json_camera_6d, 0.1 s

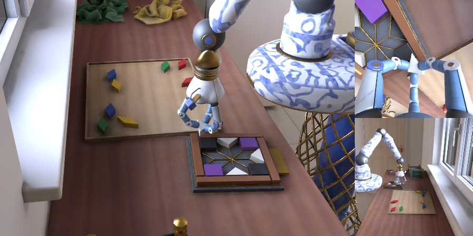R 66 24 1088, -2 84 54, -56 -46 69, 20, tips 0 -18 133, 15 8 132, -15 9 133. Base. Camera 667, 3 -84 -54
{"arm": {"position": [0.066, 0.024, 1.088], "rotation": [-0.831, 0.282, -0.480, -0.557, -0.456, 0.695], "gripper": 0.020, "thumb": [0.000, -0.018, 0.133], "index": [0.015, 0.008, 0.132], "middle": [-0.015, 0.009, 0.133]}, "base": [0.000, 0.000, 0.000]}

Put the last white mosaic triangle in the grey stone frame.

{"arm": {"position": [0.071, 0.054, 1.051], "rotation": [-0.833, 0.280, -0.477, -0.553, -0.452, 0.700], "gripper": 0.005, "thumb": [0.000, -0.016, 0.131], "index": [0.011, 0.007, 0.130], "middle": [-0.011, 0.007, 0.130]}, "base": [0.000, 0.000, 0.000]}
